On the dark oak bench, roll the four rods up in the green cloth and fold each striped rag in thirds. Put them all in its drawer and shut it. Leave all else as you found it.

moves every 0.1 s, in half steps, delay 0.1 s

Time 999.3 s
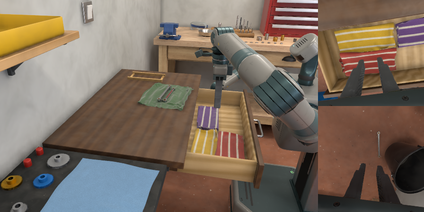C526 R581731655478597512403480486027e667638686 L558616483503600498522502598030e578569405

R500518500e498520501 L502500499
R500510500e498510501
Re500508500
hold
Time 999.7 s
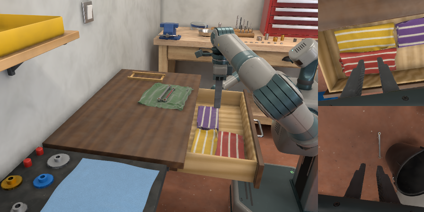C526 R581735655478597512403480486027e667642686 L558616483503600498522502598030e578571406

hold
hold
L501500497
hold
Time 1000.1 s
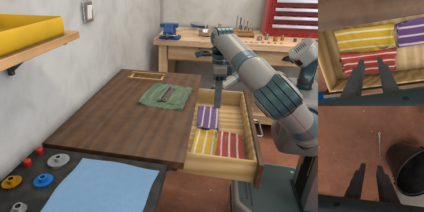C526 R581735655478597512403480486027e667643686 L558616483503600498522502598030e578571406

R499504498
R493518499502498499500
R487536499504496498500
R480554500506492498500
R476568499508492499500
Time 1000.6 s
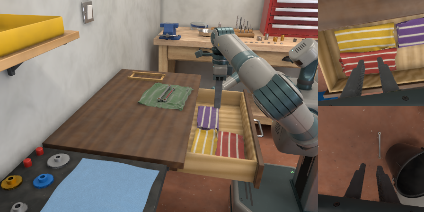C526 R579740655479597513403481483027e663645685 L558616483503600498522502598030e578571406

R471578499510490498500e437534490
R469588498510488498500e431540486
R464596498512488497500e425546482
R462604498512488497500e423550478
